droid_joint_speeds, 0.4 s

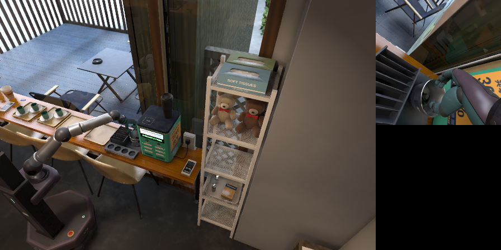R joints 50 50 23 43 -17 53 -27, 614 -460 131, -12 -23 -97, 97 -22 -7, 44, tips 15 18 124, 24 77 125, 6 77 125, -10 41 66, -22 39 59. Torso joints 470. Base. Camera -501 -1362 1474, 68 26 -68, 36 -93 0

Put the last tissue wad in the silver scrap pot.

[0.14, -0.51, 0.21, 0.96, 0.16, -0.36, 0.06, 0.54, 0.000, 0.000, 0.000, 0.000, 0.000, 0.000, 0.000, 0.000, 0.000, 0.000, 0.000, 0.000, 0.000, 0.000, 0.000, 0.000, 0.000, 0.000, 0.000]
